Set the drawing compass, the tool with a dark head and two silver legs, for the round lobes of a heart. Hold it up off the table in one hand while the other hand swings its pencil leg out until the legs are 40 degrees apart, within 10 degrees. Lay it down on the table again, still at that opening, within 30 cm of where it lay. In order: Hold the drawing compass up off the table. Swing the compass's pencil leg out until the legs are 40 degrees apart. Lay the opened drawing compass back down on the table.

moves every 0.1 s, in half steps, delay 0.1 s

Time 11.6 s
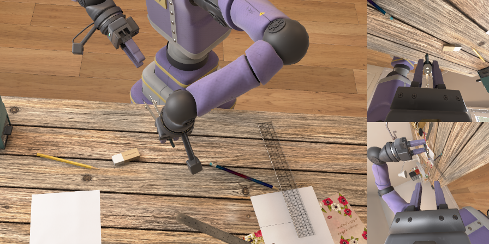C555 R493738454560537429487592537026e431734530 L509754418490596528404497473018e560683424

R503498505498506502500 L500484553512516510500
L500492531507510507500
R501498504
R503498504
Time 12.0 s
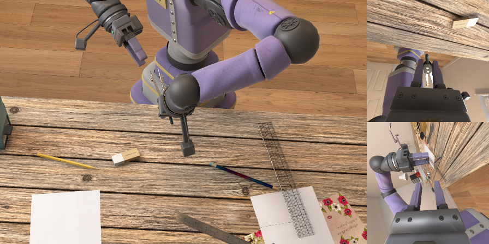C555 R493738455556536426487593536026e432736530 L509751430487592537401491485018e564684426

L503498504
hold
hold
R512508489
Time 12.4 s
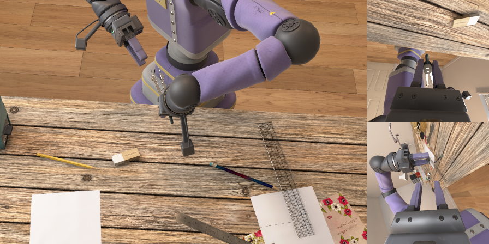C555 R494738455557536426487593536026e432737530 L509751430486592537401491486018e565684426

R522516475500500500492
R525516471
R523514473500502502500e515512462
R518512480
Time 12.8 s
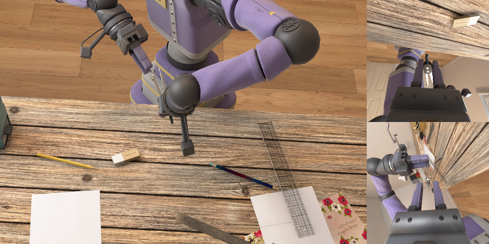C555 R497741450557536426487592536018e435740524 L509751430486592537401491486018e565684426

R512506487
R507502496
R502500502
hold
